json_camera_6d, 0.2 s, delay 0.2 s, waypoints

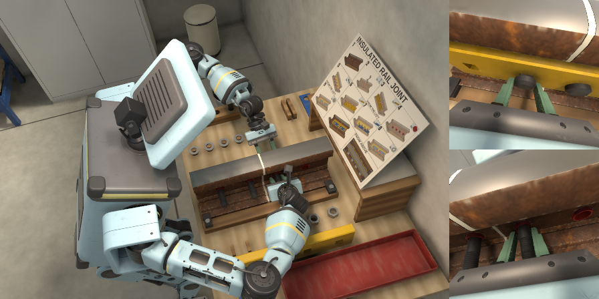R 191 109 1426, -12 -27 96, 97 -25 5, 30. L 168 34 1479, 34 93 13, -94 34 3, 42. Base. Camera 1316, -12 -60 -79
{"right": {"position": [0.191, 0.109, 1.426], "rotation": [-0.228, -0.929, -0.291, 0.966, -0.253, 0.049], "gripper": 0.030}, "left": {"position": [0.168, 0.034, 1.479], "rotation": [0.018, 0.133, -0.991, -0.940, 0.341, 0.029], "gripper": 0.042}, "base": [0.000, 0.000, 0.000]}

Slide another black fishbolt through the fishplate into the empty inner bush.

{"right": {"position": [0.190, 0.109, 1.425], "rotation": [-0.225, -0.929, -0.294, 0.968, -0.247, 0.039], "gripper": 0.030}, "left": {"position": [0.168, 0.036, 1.475], "rotation": [0.017, 0.127, -0.992, -0.945, 0.327, 0.026], "gripper": 0.027}, "base": [-0.001, 0.000, 0.000]}
